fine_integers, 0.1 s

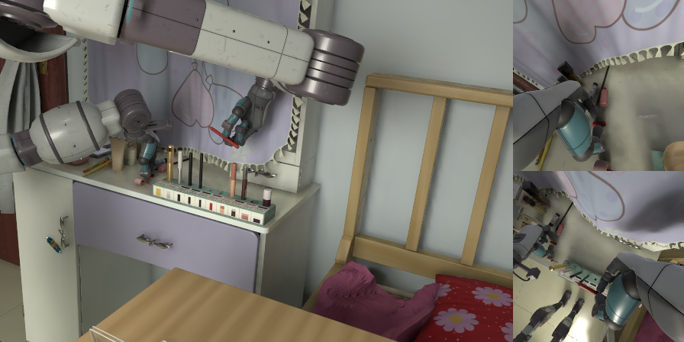R 647 -168 179, -79 20 -57, 60 13 -79, 0, tips 24 45 133, 28 69 136, 9 55 79. L 672 116 8, 0 0 -100, -85 -53 0, 8, tips 24 -38 133, 26 -78 135, 9 -54 93. Base. Camera -440 -879 551, 82 46 -33, 51 -86 8
64739,-16826,17888,-15611,-16138,5861,0,2418,4535,13306,2768,6867,13562,898,5509,7941,67175,11603,762,-27434,15237,-18,753,2420,-3842,13298,2631,-7827,13492,877,-5443,9288,0,0,0

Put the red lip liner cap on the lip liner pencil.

64736,-16827,17891,-15610,-16136,5859,0,2526,5291,12976,2932,6081,13115,899,5511,7931,67175,11603,262,-27436,15227,-19,736,2429,-3833,13299,2614,-7754,13502,876,-5440,9349,7,3,-1
